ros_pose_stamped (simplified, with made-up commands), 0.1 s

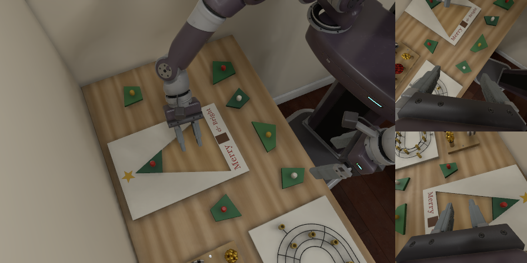R 585 -160 91, 20 61 -77, 95 -32 0, 37. L 386 104 219, 20 -38 -90, -97 -22 -13, 94. Camera 771 122 892, -25 -34 -91, -80 60 0
right_pose: {position: {x: 0.5855, y: -0.1605, z: 0.0911}, orientation: {x: -0.766, y: -0.546, z: -0.275, w: 0.199}}
right_gripper: {position: 0.0365}
left_pose: {position: {x: 0.3855, y: 0.1038, z: 0.2194}, orientation: {x: 0.752, y: -0.621, z: 0.205, w: 0.085}}
left_gripper: {position: 0.0940}

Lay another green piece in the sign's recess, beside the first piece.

right_pose: {position: {x: 0.5223, y: -0.1418, z: 0.0930}, orientation: {x: -0.718, y: -0.601, z: -0.266, w: 0.231}}
left_pose: {position: {x: 0.3855, y: 0.1037, z: 0.2195}, orientation: {x: 0.752, y: -0.621, z: 0.206, w: 0.085}}
